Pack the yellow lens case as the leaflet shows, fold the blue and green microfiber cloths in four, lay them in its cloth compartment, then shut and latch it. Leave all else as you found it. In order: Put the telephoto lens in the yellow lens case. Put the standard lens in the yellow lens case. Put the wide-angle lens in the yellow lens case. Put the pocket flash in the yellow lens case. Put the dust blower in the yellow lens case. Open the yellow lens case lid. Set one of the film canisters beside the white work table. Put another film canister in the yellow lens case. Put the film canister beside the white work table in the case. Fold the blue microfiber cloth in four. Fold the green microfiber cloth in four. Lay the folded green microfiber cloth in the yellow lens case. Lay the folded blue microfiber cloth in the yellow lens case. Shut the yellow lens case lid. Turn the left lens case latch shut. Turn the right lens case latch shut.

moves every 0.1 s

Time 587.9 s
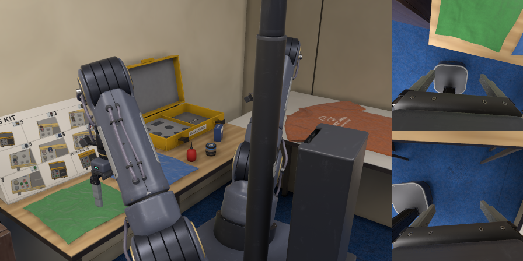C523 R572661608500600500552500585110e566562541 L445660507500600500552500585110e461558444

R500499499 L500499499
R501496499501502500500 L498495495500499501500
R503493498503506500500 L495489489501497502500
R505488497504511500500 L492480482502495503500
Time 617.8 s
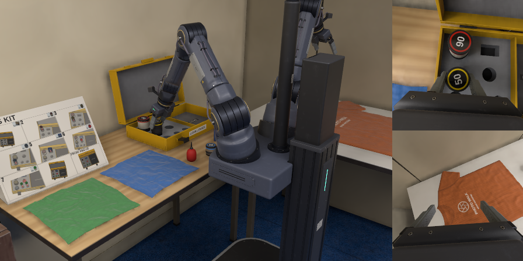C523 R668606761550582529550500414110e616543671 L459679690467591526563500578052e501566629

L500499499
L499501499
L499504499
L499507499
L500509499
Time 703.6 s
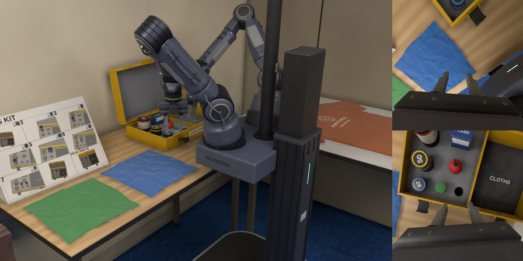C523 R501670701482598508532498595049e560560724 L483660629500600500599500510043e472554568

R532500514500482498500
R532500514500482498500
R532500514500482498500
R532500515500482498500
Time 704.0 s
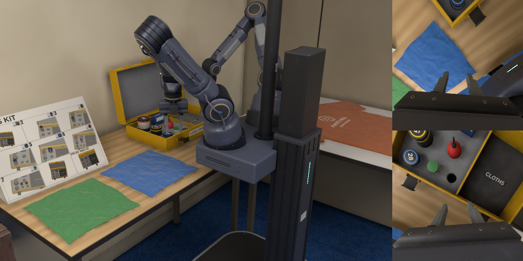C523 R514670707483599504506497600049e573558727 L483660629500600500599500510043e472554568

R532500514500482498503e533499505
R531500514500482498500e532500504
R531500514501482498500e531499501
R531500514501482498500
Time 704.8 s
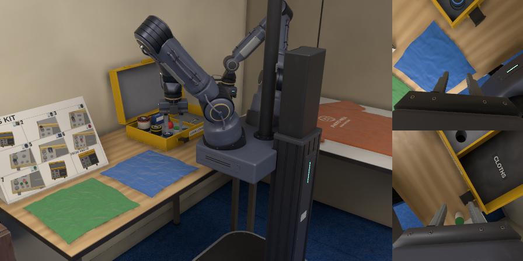C523 R540671719488599496456498590052e599556725 L483660629500600500599500510043e472554568

R531500515501482498500
R530501514501481498500
R528503512500482498500
R525509511500485498500
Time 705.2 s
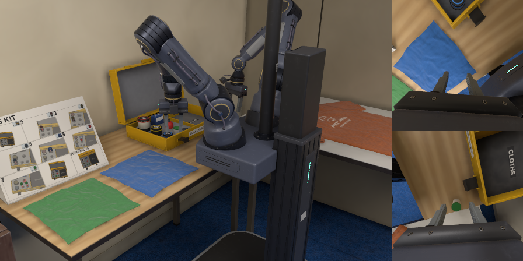C523 R553672724493600494434500575055e608555722 L483660629500600500599500510043e472554568

R519515509501489499500
R512522505501493499500
R507527502e499521522
R503529501e496524524
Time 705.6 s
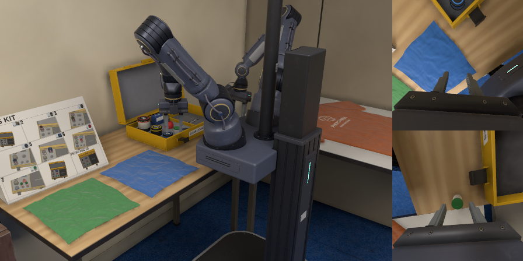C523 R557682727494600494428500569055e610561728 L483660629500600500599500510043e472554568

R502528500e493522522
R501522499
R500515499
R500507499
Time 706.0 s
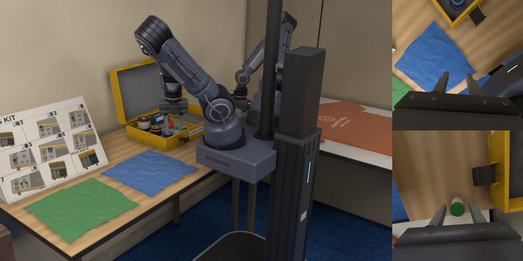C523 R557691727494600494428500569055e607569735 L483660629500600500599500510043e472554568

hold
L500500499
hold
R501499500500500500497
R501500500500500500496
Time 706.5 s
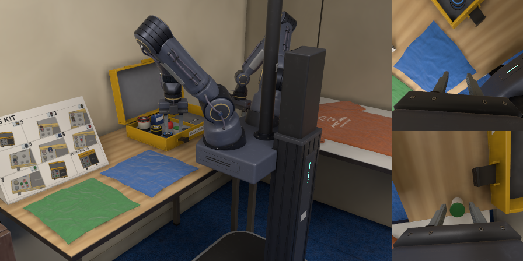C523 R557691727494600494428500569055e607569735 L483660629500600500599500510043e472555568

hold
hold
R500499499500500500497
hold
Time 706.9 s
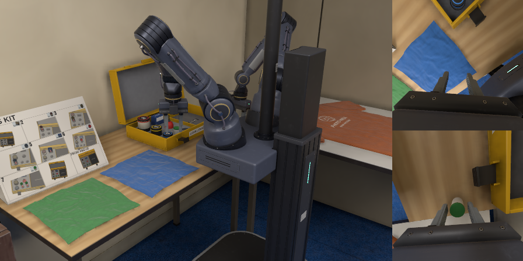C523 R557691727494600494428500569048e607569736 L483660629500600500599500510043e472555568

R500499499500500500497
hold
R501499499500500500497
hold
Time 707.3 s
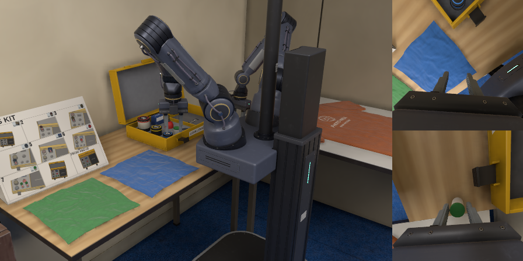C523 R557691727494600494428500569042e607569736 L483660629500600500599500510043e472555568

R501500499500500500497
R500500500
R500499500500500501497
R500499499
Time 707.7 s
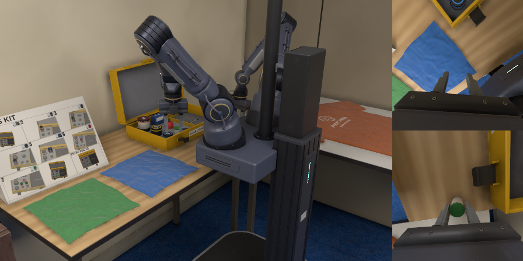C523 R557691727494600494428500569036e607569735 L483660629500600500599500510043e472555568

R501499499500500500497
hold
R500500499500500500497
R500500499
hold
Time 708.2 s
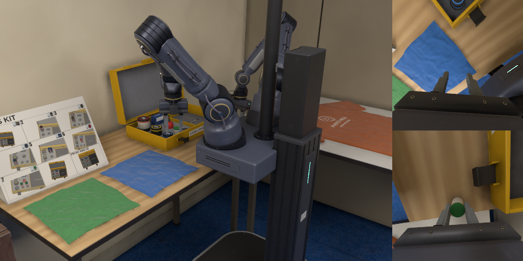C523 R557691727494600494428500569032e607569735 L483660629500600500599500510043e472555568

hold
R501490500
R501478500
R500466499
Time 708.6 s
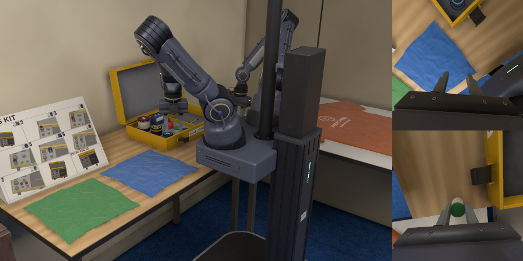C523 R557685727494600494428500569032e608566732 L483660629500600500599500510043e472555568

R498460498
R489460495
R479466491
R467479488
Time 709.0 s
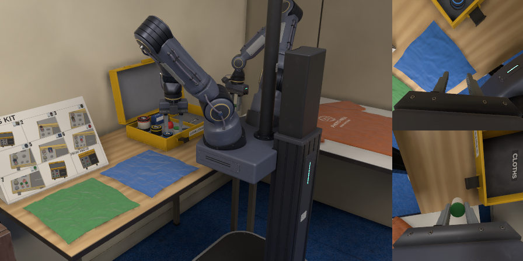C523 R551670725494600494428500569032e609555722 L483660629500600500599500510043e472555568

R460491485e478509518
R457498484
R456500484
R457500484
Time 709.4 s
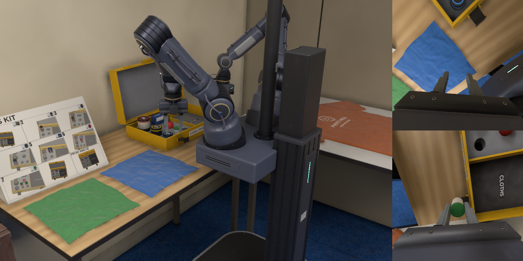C523 R532669718494600494428500569032e598560730 L483660629500600500599500510043e472554568

R456499483
R457499484
R457499484
R456500484e459517508
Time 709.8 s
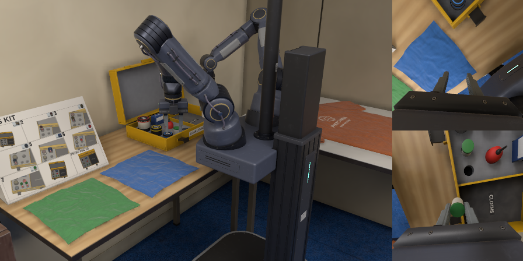C523 R514669712494600494428500569032e581565735 L483660629500600500599500510043e472554568

R457500484e460517505
R456500484e459516501
R458501484e460515498
R469508488
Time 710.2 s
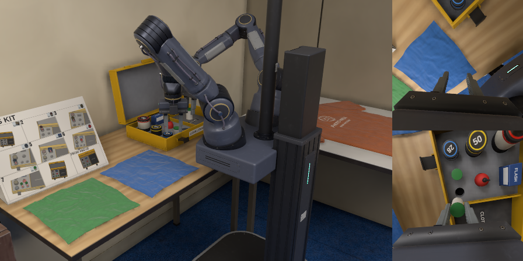C523 R495669706494600494428500569032e564572736 L483660629500600500599500510043e472554568

R482517493
R493521497
R499521499
R501517500
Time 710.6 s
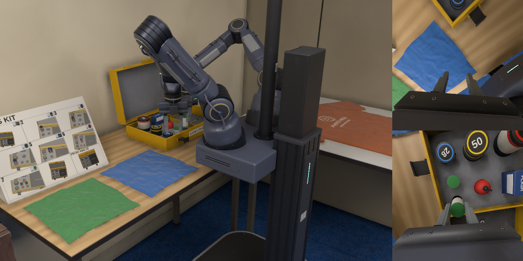C523 R492678705494600494428500569032e556577736 L483660629500600500599500510043e472554568

R501512500
R501506500
hold
hold
hold
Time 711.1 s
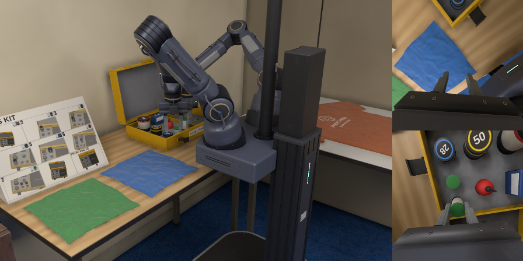C523 R492681705494600494428500569032e555579737 L483660629500600500599500510043e472554568

R501500499
R501501499
R502504499
R502506499
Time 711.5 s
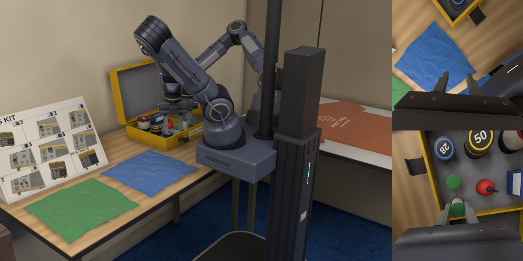C523 R493682705494600494428500569032e554579737 L483660629500600500599500510043e472554568

R501508499
R500509500
R500509500
R501508500
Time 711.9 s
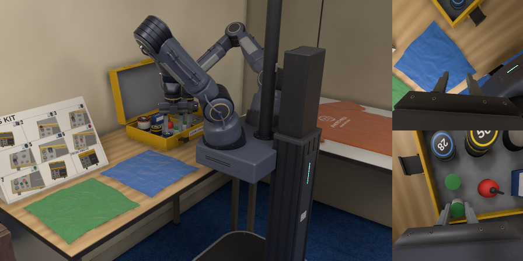C523 R493686704494600494428500569032e553581737 L483660629500600500599500510043e472554568

R501506500
R501504500
R501502499
hold
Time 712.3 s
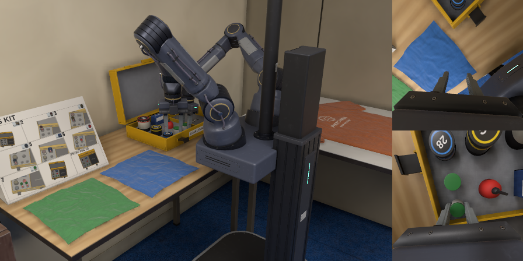C523 R493688705494600494428500569032e552582737 L483660629500600500599500510043e472554568

hold
R501500500500500500511
hold
hold
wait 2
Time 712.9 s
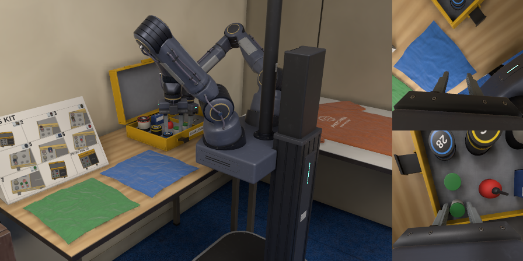C523 R493688705494600494428500569043e552583737 L483660629500600500599500510043e472554568

hold
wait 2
R501490499
R501480499e508492500
R500471501e512488499
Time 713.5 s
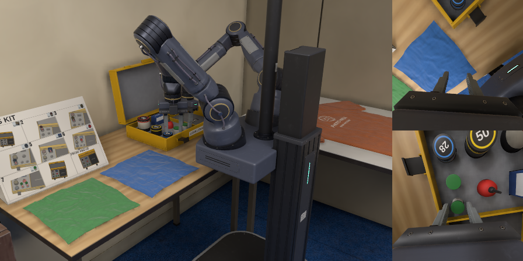C523 R493682704494600494428500569043e554581737 L483660629500600500599500511043e472554568

R500465504501499499500e514484497
R500459511503497497500
R500458516504494496500
R500464516504494496500
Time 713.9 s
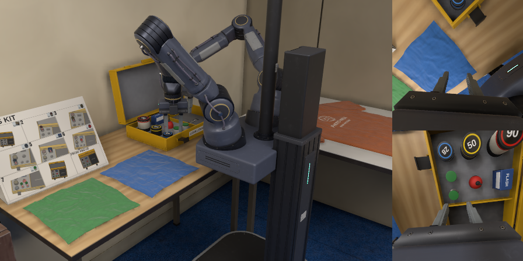C523 R492666709498600498424500565043e559573735 L483660629500600500599500510043e472554567

R501476512503496497500
R501487506502498498500
hold
R500499500
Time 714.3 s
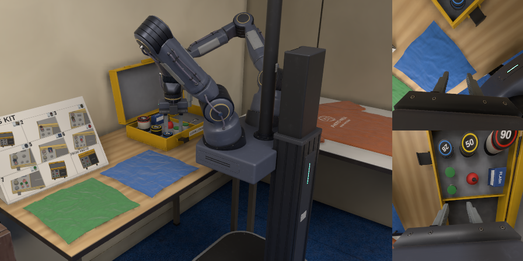C523 R492661712500600500422500563043e560570733 L483660629500600500599500510043e472554568

hold
R501500500
B497505500
B492513501
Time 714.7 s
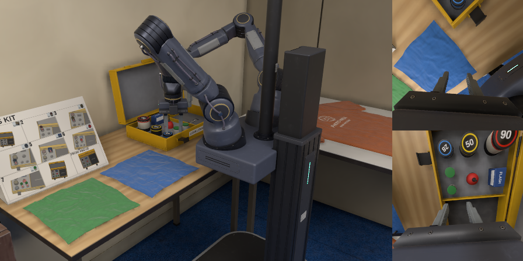C523 R492662711500600500422501563043e560570733 L483660628500600500599500510043e472554567

B486523501
B480533501
B475541501
B470548502
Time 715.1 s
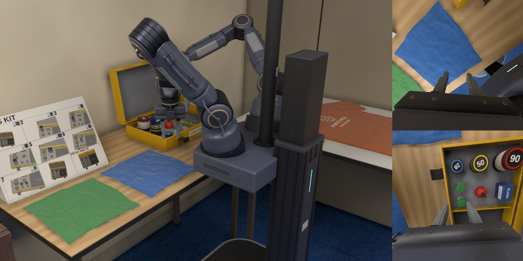C523 R489661693500600500422500563043e558570718 L480660611500600500599500511043e470554552

B468551503
B466555503
B464557502
B464559502
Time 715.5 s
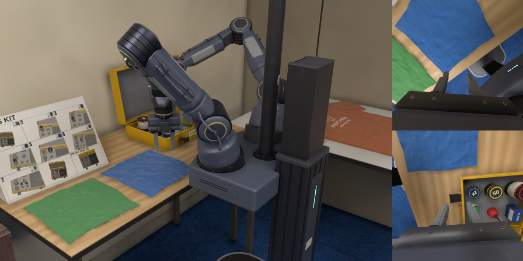C523 R485661666500600500422501562043e553570691 L476660583500600500599500512043e467554524

B465557503
B467554503
B469549502
B474542501
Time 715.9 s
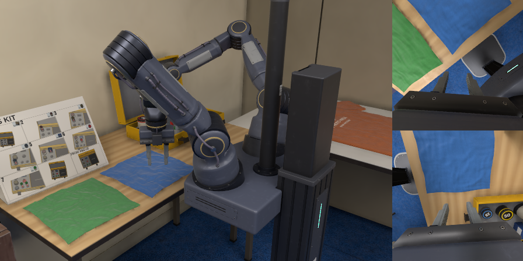C523 R481661639501600500421500562043e549570665 L473660556500600500599500512043e464555497

B478536502
B483527501
B489518501
hold
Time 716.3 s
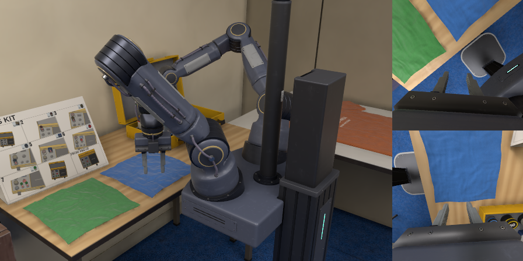C523 R479661627501600500421500561043e547570650 L471660544500600500599500513043e462555483

hold
hold
hold
hold
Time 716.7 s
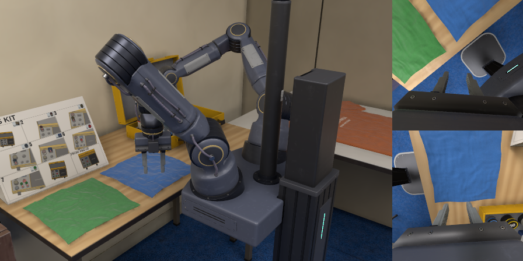C523 R479661627501600500421500561043e546570650 L471660544500600500599500513043e462555483

hold
hold
hold
R497502504 L494502508500503500500
R493505509 L485504518500507500500
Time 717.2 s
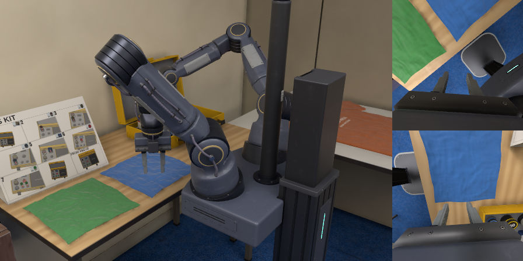C523 R479661628500600500421500561043e546571650 L470661545500600500599500511043e461555483

R488509516 L476507529500512500500
R486510519 L471508536500514500503
R485511521 L469509539500515501500e464533527
R485511520 L468509539500515501500
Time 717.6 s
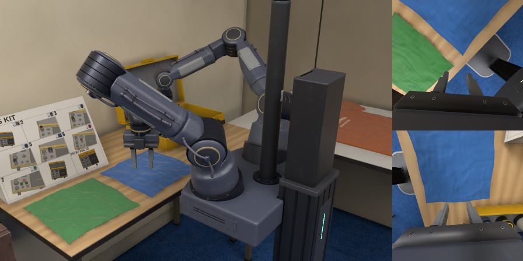C523 R473666635501600500421501561043e543576652 L459664560500600500600500492043e446567492

R484511521 L468510539500516501500
R483511521500500501503 L468510539500516500500
R484512520 L469509539501516500500e482529529
R485513519 L468509540501516501500e484530530
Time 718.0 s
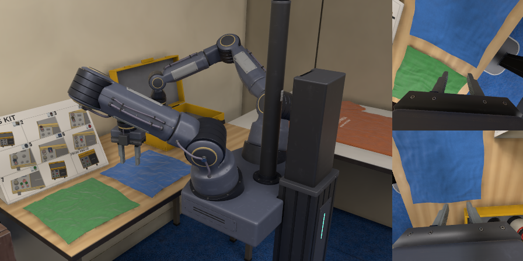C523 R466671644500600499421501562043e538582654 L445668576501600499595499470046e437579505

R486514518 L467509540501515501500e487529531
R487514516 L468509539500515501500e490527533
R489514513 L468510538500516501500e493527534
R492514510 L470512537501516501500
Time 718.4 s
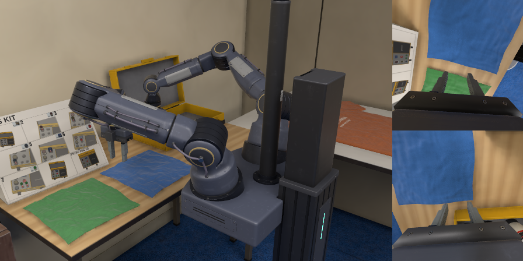C523 R460677651500600499421501561046e533590654 L432673593500600499586499449046e433591518

R494516507 L473516532501512500500
R494516505 L478519525501508500500
R495516504 L483523518
R496517503 L486526512
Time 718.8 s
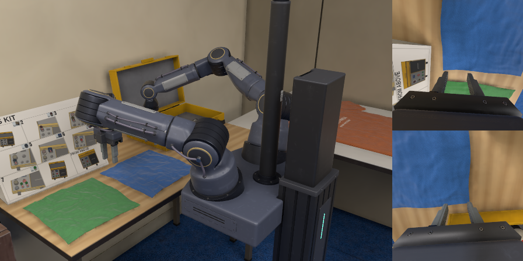C523 R457684654500600499421500562046e530595654 L422681604501600500579499438046e432601530

R497513502 L491522508
R498509502 L494516504500500501500e500514508
R499504501 L498507502e500509504
L500502500e500504501
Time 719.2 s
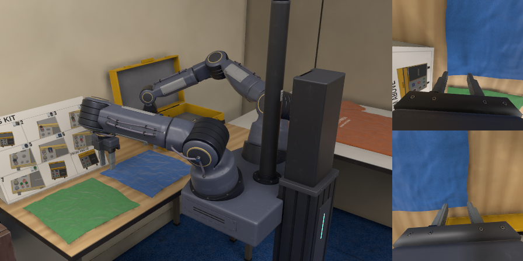C523 R456689655500600500421500561046e528598654 L419689607500600500578500438046e432607533

Le500502500
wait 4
R501499499
hold
hold
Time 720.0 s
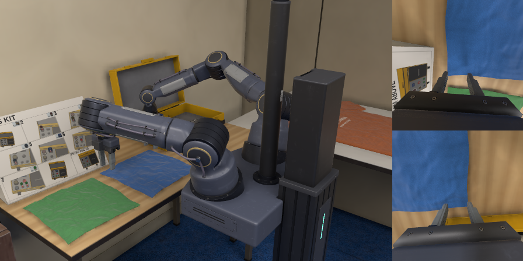C523 R456689655500600500421500561046e528598654 L419689607500600500579500438046e432607533

R501504499 L501505499
R501510499 L501511499
R501514499e498513502 L501514499
R501513499 L501513499
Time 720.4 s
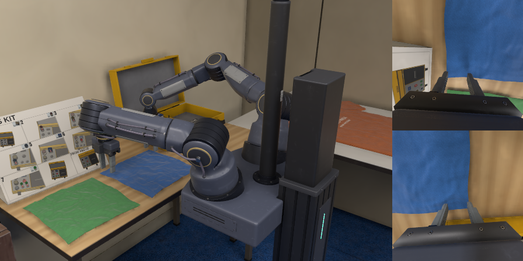C523 R456692655500600500421500561046e528601654 L419693607500600500579500438046e432609534

R502511499 L501511499
R502509499 L501508499
R501506499 L501506499
R501504499 L501504499
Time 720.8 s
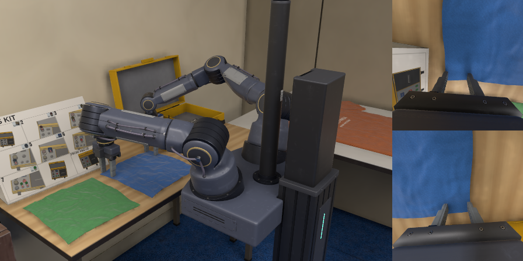C523 R456697655500600500421500562046e527603655 L419697607500600500579500438046e432611534

hold
R501500500 L501500500
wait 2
R501500500500500500493 L501500500500500500492
hold
R501500500500500500493 L501501499
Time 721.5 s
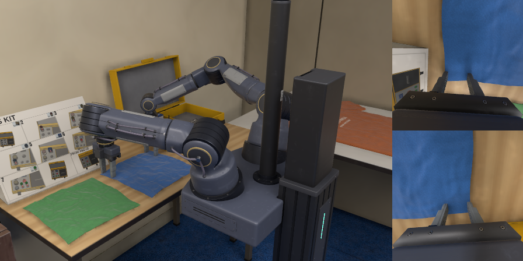C523 R456697655500600500421500561045e527604655 L419697607500600500579500438046e432611534

hold
L501501499500500500490
hold
L501501499500500500509
hold
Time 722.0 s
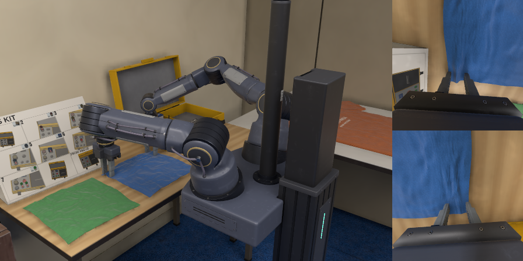C523 R456697655500600500421500561039e527604655 L419697607500600500579500438031e432611534

hold
hold
hold
hold
R500500499501500500494 L501501500500500500493
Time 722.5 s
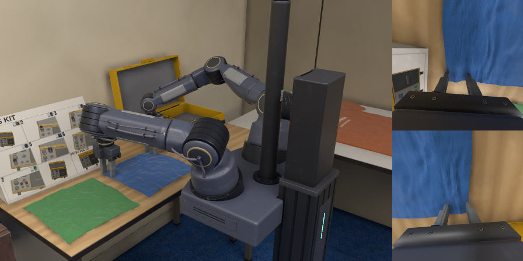C523 R456697655500600500421500561039e527604655 L419697607500600500579500438040e432611534

hold
R501500499500500500500
hold
L501501499
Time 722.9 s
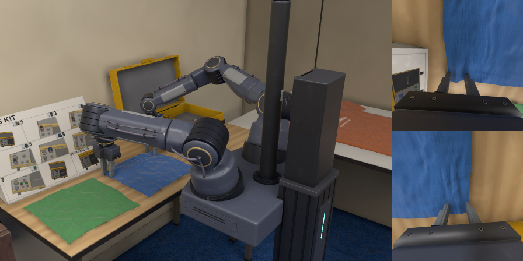C523 R456697655500600500421500562039e527604654 L419697607500600500579500438033e432611534

hold
hold
hold
R500500500500500500494 L501501499500500500494
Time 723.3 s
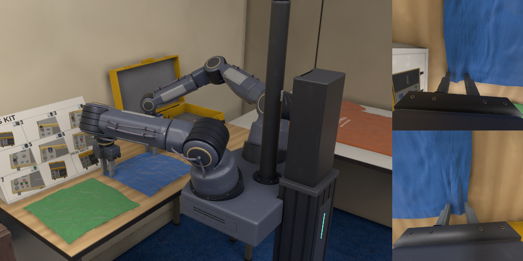C523 R456697655500600500421500562033e527604654 L419697607500600500579500438033e432611534

hold
hold
hold
hold
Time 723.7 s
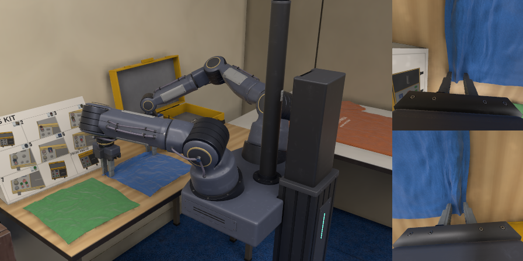C523 R456697655500600500421500562027e527604654 L419697607500600500579500438027e432611534

hold
R501500499500500500494 L501501499500500500494
hold
hold
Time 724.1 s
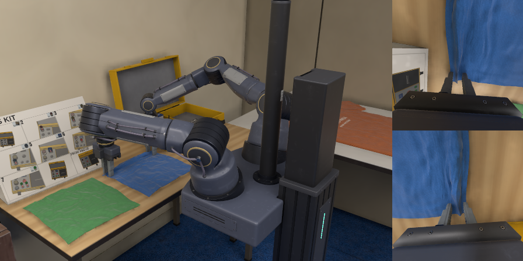C523 R456697655500600500421500562027e527604654 L419697607500600500579500438021e432611534

hold
hold
hold
R501500500500500500493 L501501499500500500494
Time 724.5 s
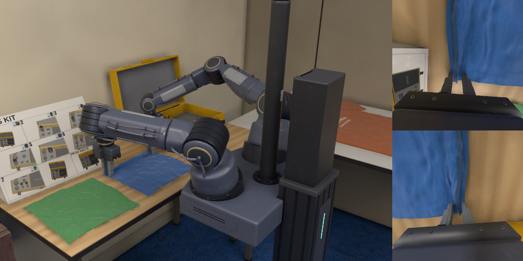C523 R456697655500600500421500562015e527604654 L419697607500600500579500438021e432611534

hold
hold
hold
hold
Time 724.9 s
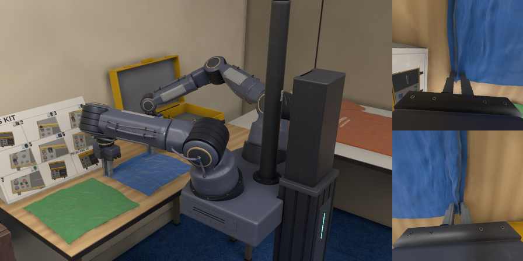C523 R456697655500600500421500562014e527604654 L419697607500600500579500438015e432611534

hold
R500500499500500500495 L501501500500500500494
hold
R501500499500500500495 L501501499
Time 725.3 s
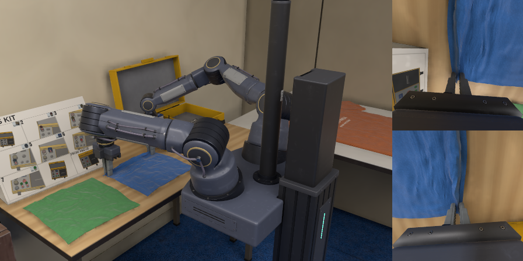C523 R456697655500600500421500562009e527604654 L419697607500600500579500438009e432611534

hold
R501500500500500500497 L501501499500500500497
hold
R501500499500500500497 L501501499500500500497
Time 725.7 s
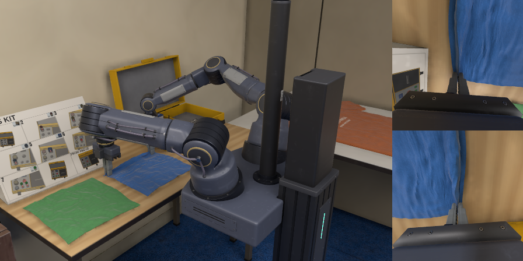C523 R456697655500600500421500562002e527604654 L419697607500600500579500438002e432611534

hold
hold
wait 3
R502495499501500502500 L502495499501500501500
R503489498502500503500 L503489497502500503500
